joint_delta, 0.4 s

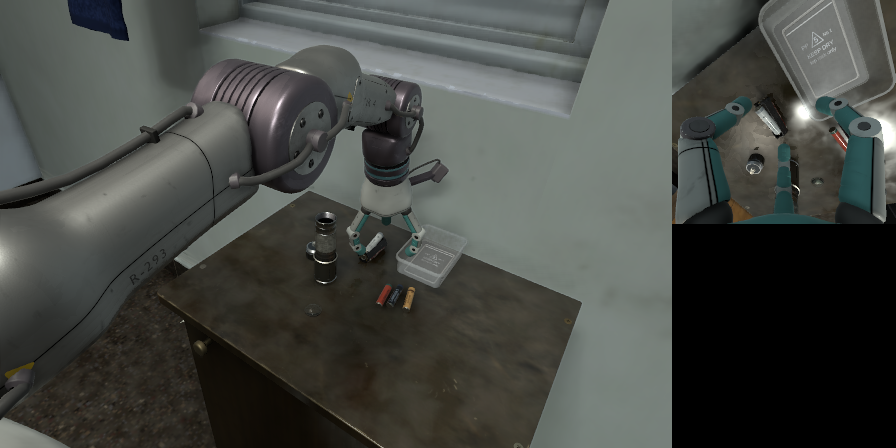R joints 12 74 38 58 154, 603 -117 643, 17 -4 -98, -96 -23 -16, 70, tips 0 -42 123, 36 21 123, -36 21 123. Torso joints 416. Camera 58 -216 1060, 77 26 -58, 33 -94 2

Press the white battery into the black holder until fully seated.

R499518500482498501t500500500i500500499m499500500
